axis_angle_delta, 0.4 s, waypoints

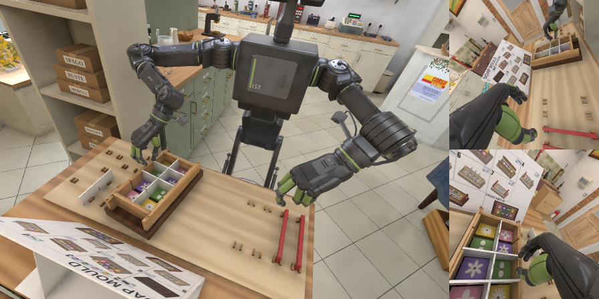R 475 -313 126, 4 2 -100, 84 -54 2, 18, tips 14 30 125, 24 63 126, 6 63 126, -10 40 66, -21 39 59. L 556 155 251, 0 0 -100, -47 88 0, 60, tips 15 -9 125, 24 -84 125, 6 -84 126, -10 -40 66, -21 -39 59. Base. Camera 926 52 647, -75 -18 -64, -31 95 10

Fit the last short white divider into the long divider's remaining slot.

right position: 4.7 -7.7 -1.1; rotation: 0.00 0.07 -1.00 31.2; gripper: 1.8; thumb: 0.0 0.0 0.0; index: 0.0 0.0 0.0; middle: 0.0 0.0 0.0; ring: 0.0 -0.1 0.0; little: 0.0 0.0 0.0
left position: 0.0 -0.1 0.0; rotation: -0.23 -0.13 0.96 0.2; gripper: 6.1; thumb: 0.0 0.0 0.0; index: 0.0 0.0 0.0; middle: 0.0 0.0 0.0; ring: 0.0 0.0 0.0; little: 0.0 0.0 0.0
base: 0.0 0.0 0.1
